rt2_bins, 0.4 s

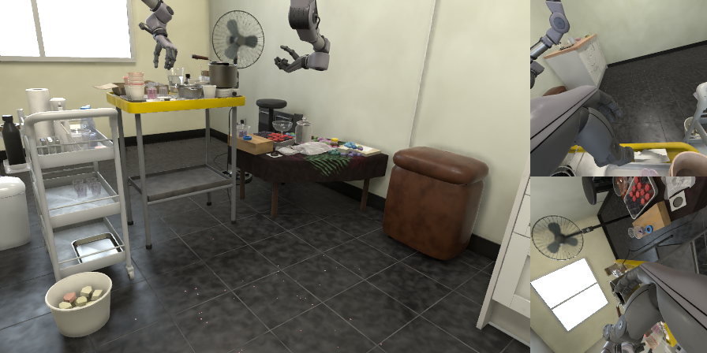R 442 -1 985, -9 86 51, 43 50 -76, 58, tips 15 10 124, 24 83 125, 5 84 125, -11 40 66, -27 38 59. L 86 419 917, -31 4 -95, 12 99 1, 54, tips 15 -12 124, 24 -82 126, 5 -81 125, -11 -40 66, -27 -37 59. Base. Camera -1210 -704 1009, 85 39 -34, 43 -90 4

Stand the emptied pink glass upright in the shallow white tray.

0 128 128 128 128 128 128 99 128 128 128 128 128 128 128 128 128 128 128 128 128 128 128 128 127 130 128 128 128 111 128 128 128 128 128 128 128 128 128 128 128 128 128 128 128 128 128 128
